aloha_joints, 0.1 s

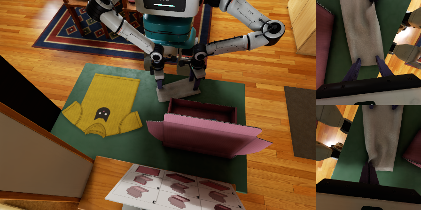R joints 107 -1 -130 102 -81 48 -14, 368 12 15, 4 1 -100, 94 33 4, 2. L joints 79 55 -104 130 70 -77 16, 316 205 15, -1 0 -100, -88 -47 0, 58. Torso joints 327. Base. Camera 968 180 903, -46 -15 -87, -22 97 -5
[1.379, 0.962, -1.820, 2.265, 1.225, -1.338, 0.276, 0.45, 1.866, -0.019, -2.261, 1.786, -1.418, 0.837, -0.251, 0.02, 0.327, 0.000, 0.000, 0.000]

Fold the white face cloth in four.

[1.374, 0.962, -1.823, 2.262, 1.220, -1.331, 0.274, 0.45, 1.867, -0.015, -2.238, 1.764, -1.374, 0.874, -0.303, 0.00, 0.327, 0.000, 0.000, 0.000]
